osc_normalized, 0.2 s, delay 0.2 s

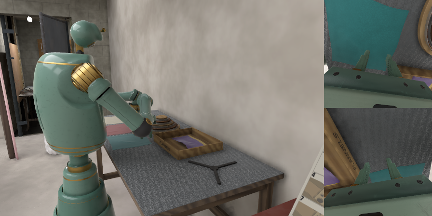R 377 -26 90, 0 0 -100, -100 4 0, 45. L 385 175 92, 0 1 -100, 100 -3 0, 45. Base. Camera -58 -1214 540, 40 89 -22, 91 -42 -1

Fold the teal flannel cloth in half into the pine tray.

[0.000, 0.000, 0.000, 0.000, 0.000, 0.000, 0.18, 0.000, 0.000, 0.000, 0.000, 0.000, 0.000, 0.18, -0.091, 0.206, -0.005]
